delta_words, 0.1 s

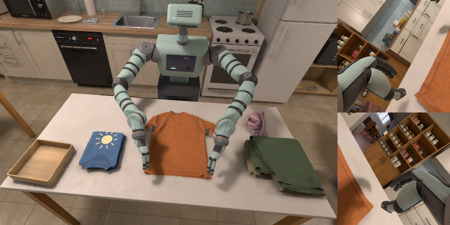R -91 715 403, 1 90 -43, 30 -41 -86, 37, tips 13 15 104, 18 64 105, 3 65 105. L 206 713 380, -7 91 -42, 44 40 80, 36, tips 13 -16 104, 18 -64 105, 3 -65 105. Base. Camera 1610, 2 70 72, 100 -2 0

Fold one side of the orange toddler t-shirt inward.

R left 3 up 4 away 9 ccw 7 tipleft 2 open 3t500498500i500501500m500501500 L right 3 up 3 away 9 cw 7 tipright 3 open 4t500503500i500499500m500499500
